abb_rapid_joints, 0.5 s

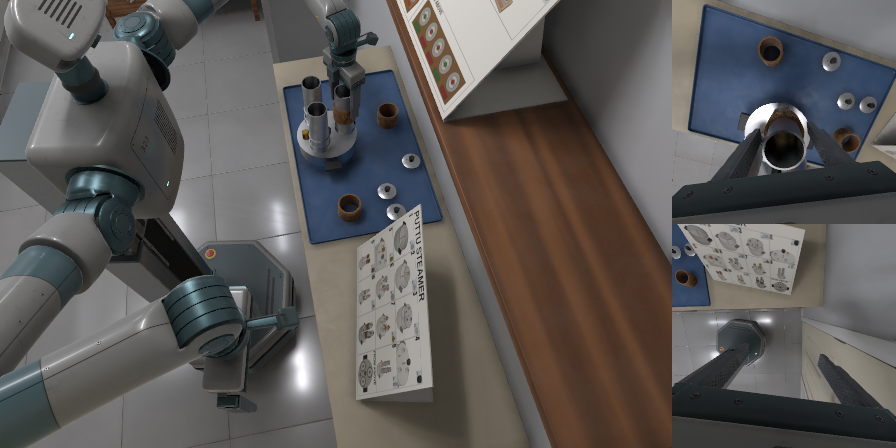R joints 12 120 4 120 -56 89 -152, 371 -475 474, 0 0 -100, 0 -100 0, 128. L joints 95 56 -101 117 -91 82 -84, 531 298 216, 0 -1 -100, 57 -82 0, 84. Torso joints 848. Base. Camera 531 -618 1209, -3 47 -88, 100 -1 -4
T_ROB_R: MoveAbsJ [12.1,119.7,4.3,120.5,-56.2,89.4,-151.8], vmax, fine, tool0;
T_ROB_R: g_MoveTo 128.0;
T_ROB_L: MoveAbsJ [95.0,55.8,-101.0,117.0,-90.5,82.3,-84.0], vmax, fine, tool0;
T_ROB_L: g_MoveTo 83.9;
Set_torso [847.6];
Set_base [0.0,0.0,0.0];

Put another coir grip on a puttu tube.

T_ROB_R: MoveAbsJ [11.9,119.7,4.4,120.4,-56.1,89.3,-151.8], vmax, fine, tool0;
T_ROB_L: MoveAbsJ [94.7,55.7,-99.8,107.1,-89.3,83.3,-98.7], vmax, fine, tool0;
